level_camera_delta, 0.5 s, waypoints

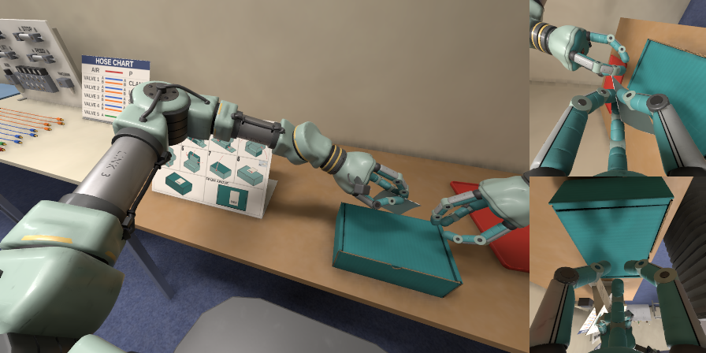R 387 383 287, -44 88 17, -72 -23 -66, 21, tips 0 -19 147, 16 9 147, -16 9 146. L 289 336 329, 88 38 -29, -47 62 -63, 0, tips 0 7 145, 4 -4 145, -5 -3 146. Base. Head 20 40. Camera 1348, 0 65 76, 100 0 0

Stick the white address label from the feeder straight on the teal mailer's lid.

R499499500500500500501t500500500i500500500m500500501 L499500500500500500538t500474481i469519469m532518469 B510454515
